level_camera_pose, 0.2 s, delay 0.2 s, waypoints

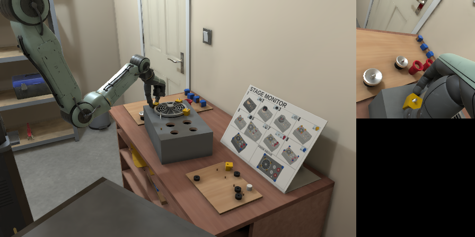R -129 596 1388, 0 100 0, 47 0 88, 19, tips 19 30 148, 20 83 150, 8 54 77, -13 52 69. Base. Camera 747, -1 45 90, 100 2 0
R468649597500600500547500588019t500500500i500500500m500500500r500500500 B500500500

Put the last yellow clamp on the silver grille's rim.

R479638584496600504574500567023t500497500i499502500m500498512r500497511
